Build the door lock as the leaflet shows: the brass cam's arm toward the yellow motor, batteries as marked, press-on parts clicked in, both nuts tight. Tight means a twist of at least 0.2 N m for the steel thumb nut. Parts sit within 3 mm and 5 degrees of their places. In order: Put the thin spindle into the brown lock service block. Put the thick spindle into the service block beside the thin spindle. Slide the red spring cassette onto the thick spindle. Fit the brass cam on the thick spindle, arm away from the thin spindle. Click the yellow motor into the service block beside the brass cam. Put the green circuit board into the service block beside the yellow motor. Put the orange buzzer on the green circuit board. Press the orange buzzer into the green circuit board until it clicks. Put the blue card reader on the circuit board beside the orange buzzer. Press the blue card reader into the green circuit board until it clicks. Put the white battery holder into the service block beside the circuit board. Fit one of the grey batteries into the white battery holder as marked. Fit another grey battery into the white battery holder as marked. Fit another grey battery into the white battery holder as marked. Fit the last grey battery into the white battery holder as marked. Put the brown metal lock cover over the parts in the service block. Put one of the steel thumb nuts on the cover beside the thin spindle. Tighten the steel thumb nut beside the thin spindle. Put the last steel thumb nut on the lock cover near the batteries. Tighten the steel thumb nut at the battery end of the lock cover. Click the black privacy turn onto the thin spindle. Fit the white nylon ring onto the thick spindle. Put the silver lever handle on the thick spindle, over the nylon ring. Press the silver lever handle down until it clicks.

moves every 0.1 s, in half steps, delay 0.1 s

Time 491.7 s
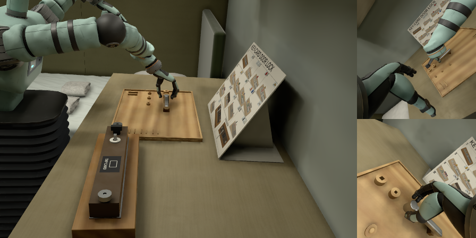C525 R496619554500600500600500504033t513516604i520562606m506562605e455545486 L440562575500600500401500488080t513510603i518411604m503410605e398515644

R499498498
hold
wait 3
Rt500505500i500494500m500494500
hold
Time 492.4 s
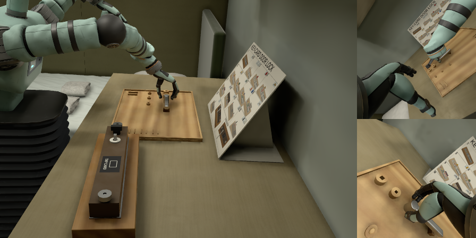C525 R497619554500600500600500504031t513517604i520561606m506561606e455546486 L440562575500600500401500488080t513510603i518411604m503410605e398515644

Ri500494500m500494500
Rt500504500i500494500m500494500
Rt500504500i500494500m500494500
Rt500504500i500493500m500494500
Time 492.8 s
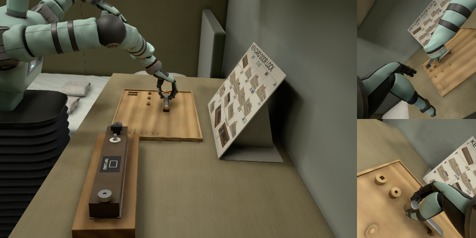C525 R497619554500600500600500504018t513522605i521553606m506553606e455546486 L440562575500600500401500488080t513510603i518411604m503410605e398515644

Rt499500500i499493500m500498500
Rt500510497i499495498m499495497
Rt502522493i498491496m499491495
Rt503524492
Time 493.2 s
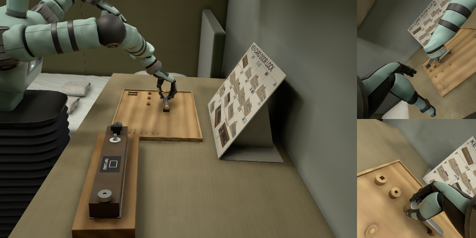C525 R497619554500600500600500504015t513523604i520550606m505550605e455546486 L440562575500600500401500488080t513510603i518411604m503410605e398515644

Rt502520493
Rt502521493i498490496m500491496
Rt502520493
Rm499490496
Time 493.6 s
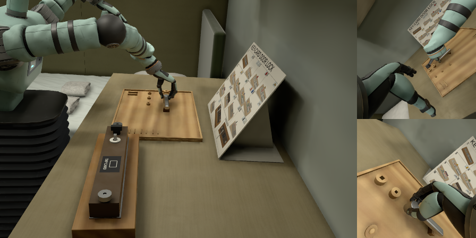C525 R497619554500600500600500504014t513524604i521550605m506551605e455546486 L440562575500600500401500488080t513510603i518411604m503410605e398515644

hold
hold
Rt503520493
hold
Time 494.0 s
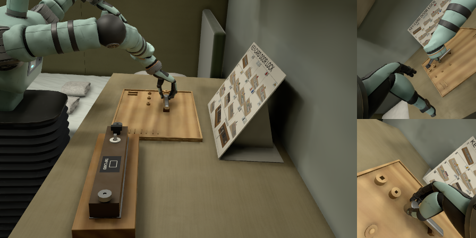C525 R497619554500600500600500504014t513524604i521550605m505551605e455546486 L440562575500600500401500488080t513510603i518411604m503410605e398515644

hold
hold
hold
Rt502520493
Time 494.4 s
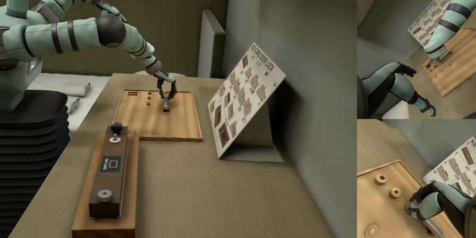C525 R497619554500600500600500504014t513524604i521550605m504551605e455546486 L440562575500600500401500488080t513510603i518411604m503410605e398515644

hold
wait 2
R497482499
R497468499
R497464497
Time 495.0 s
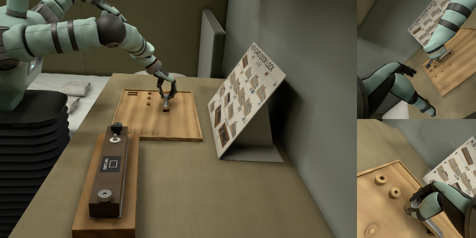C525 R497617554500600500600500504014t513524604i521550605m504551605e455544486 L440562575500600500401500488080t513510603i518411604m503410605e398515644

R497468499
R499478498
hold
hold
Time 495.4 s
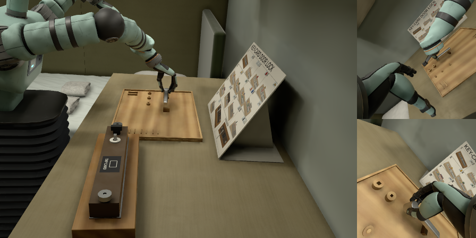C525 R497612554500600500600500504014t513524604i521550605m504551605e454541485 L440562575500600500401500488080t513510603i518411604m503410605e398515644

hold
hold
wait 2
R492490477500504500500
R486482452500510500500
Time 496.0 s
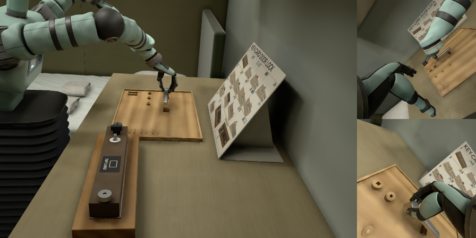C525 R496611553500600500600500503014t513524604i521550605m504551605e454540484 L440562575500600500401500488080t513510603i518411604m503410605e398515644

R479472425500518500500
R474466401500526500500
R471464385499536503500
R469466382497544505500
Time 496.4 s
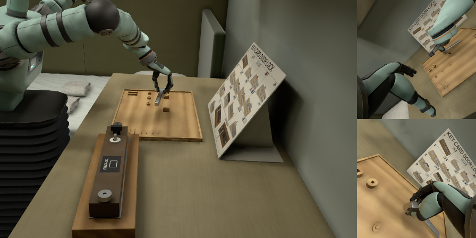C525 R491605533500600500599500484014t513524604i521550605m504551605e452532469 L440562575500600500401500488080t513510603i518411604m503410605e398515645

R469466382496548506500
R471466379493550504500
R471468379493552504500
R469468382493552504500
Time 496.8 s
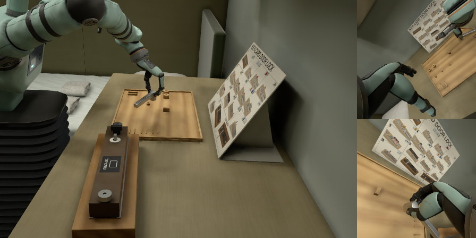C525 R485599506497600499586502449014t513524604i521550605m504551605e445524454 L440562575500600500401500488080t513510603i518411604m503410605e398515645

R469466382493550504500
R469466380493550504500
R469468380492550503500
R469468380491552503500
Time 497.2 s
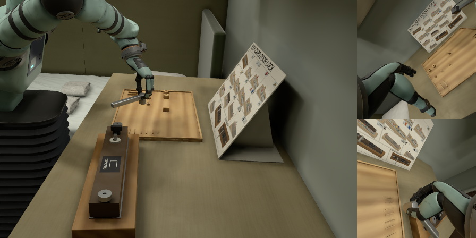C525 R478592480494600497561501421014t513524604i521550605m504551606e434520439 L440562575500600500401500488080t513510603i518411604m503410605e398515645

R469468382491552503500
R469472382492550503500
R470488384492544503500
R471506387494538502500
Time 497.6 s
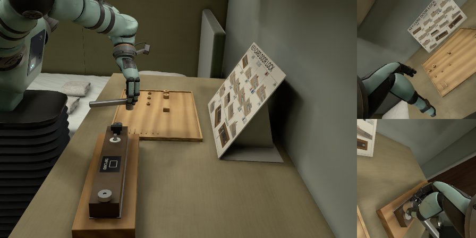C525 R472588454491599496529498404014t513524604i521550605m504551606e423520426 L440562575500600500401500488080t513510603i518411604m503410605e398515645

R474520403496528501500
R479528423496520501500e474536460
R485524448496512501500e486536471
R490514470498508501500
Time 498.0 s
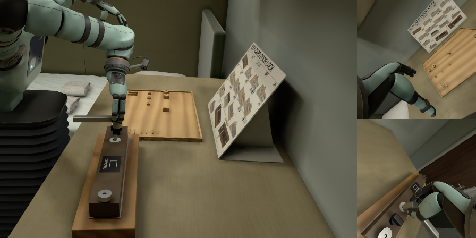C525 R468593437489599496513497401014t513524604i521550605m504551606e416527416 L440562575500600500401500488080t513510603i518411604m503410605e398515645

R496504487
R497498497
hold
hold
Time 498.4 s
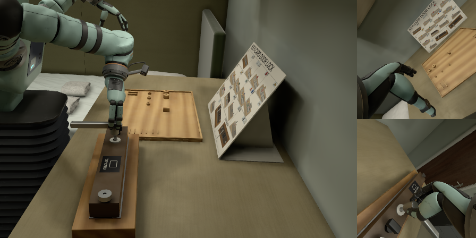C525 R467595435489599496511497401014t513524604i521550605m504551606e415528415 L440562575500600500401500488080t513510603i518411604m503410605e398515645

hold
hold
hold
R497494503
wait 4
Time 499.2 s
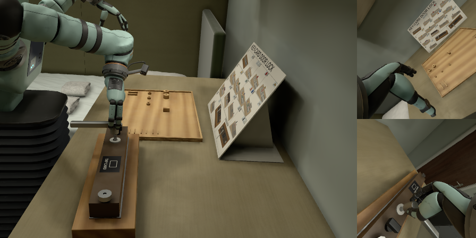C525 R467594436489599496511497401014t513524604i521550605m504551606e415528416 L440562575500600500401500488080t513510603i518411604m503410605e398515644

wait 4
R498502501501500502500
R500506500501500504500
R500502500501500504500
R498500501
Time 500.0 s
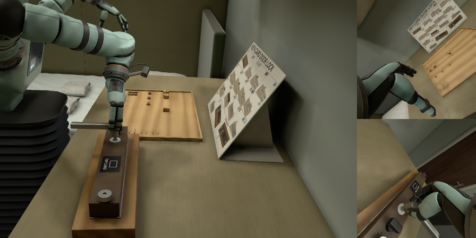C525 R468596435487599496511498401014t513524604i521550605m504551606e416528416 L440562575500600500401500488080t513510603i518411604m503410605e398515644

hold
R498500501
R498502501
R496502501
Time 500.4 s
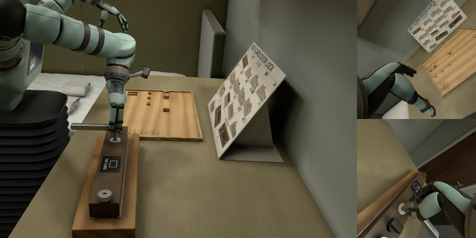C525 R468597435487599496511498401014t513524604i521550605m504551606e416528416 L440562575500600500401500488080t513510603i518411604m503410605e398515644

R496500501
R498498501
hold
hold
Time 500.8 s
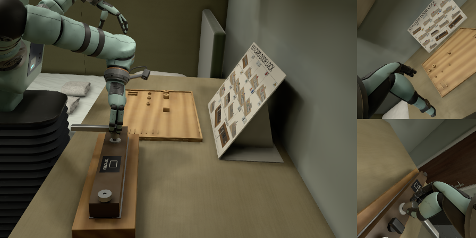C525 R468597435487599496511498401014t513524604i521550605m504551606e416529416 L440562575500600500401500488080t513510603i518411604m503410605e398515644

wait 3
R496500501499498498500
R495504504501498496500
R495504504
R498502501
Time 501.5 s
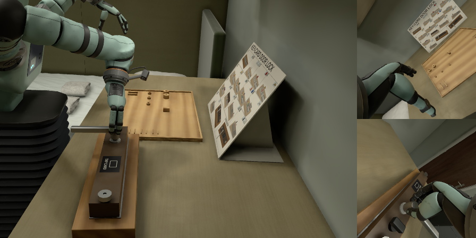C525 R467599436489599497512498401014t513524604i521550605m504551606e416529415 L440562575500600500401500488080t513510603i518411604m503410605e398515644

R498500501
hold
R496498501
hold
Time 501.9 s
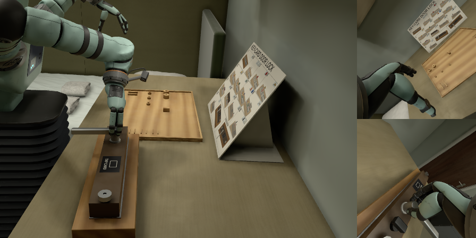C525 R467599436489599497512498401014t514524604i521550605m504551606e416529416 L440562575500600500401500488080t513510603i518411604m503410605e398515644

hold
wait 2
R498504501
R498510501
R496514501
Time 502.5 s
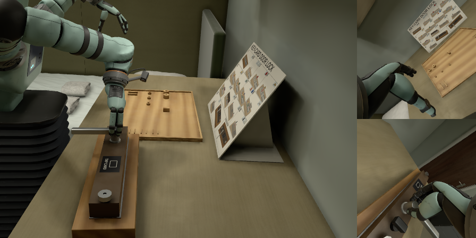C525 R468600436489599497512498401013t514525604i521550605m504551605e416529416 L440562575500600500401500488080t513510603i518411604m503410605e398515644

R496518499
R497522499
R497522499
R496516499
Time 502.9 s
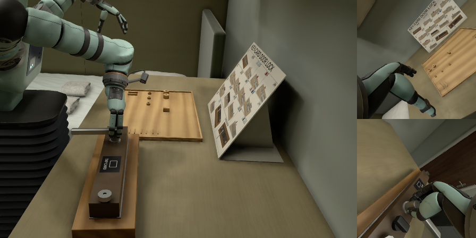C525 R468602436489599496512498401013t514525604i521550605m504551605e417530416 L440562575500600500401500488080t513510603i518411604m503410605e398515644

R496510499500498500500t501519493
Rt500519493
Rt499519493
hold
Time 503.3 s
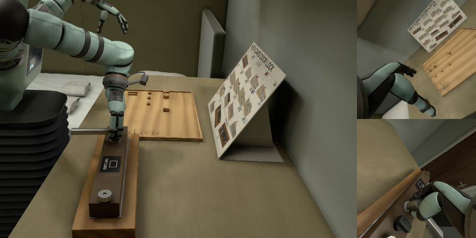C525 R468602436489599496513498401013t514525604i521550605m504551605e417530416 L440562575500600500401500488080t513510603i518411604m503410605e398515644

hold
hold
R496506499
R495502497
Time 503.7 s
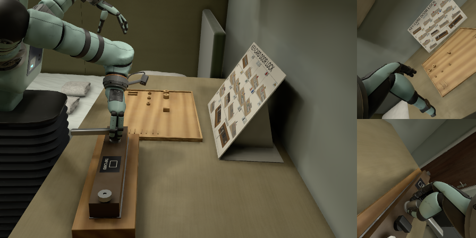C525 R468602436489599496513498401013t513526604i521550605m504552605e417530416 L440562575500600500401500488080t513510603i518411604m503410605e398515644

R495500497
R496500499
R496500499
hold
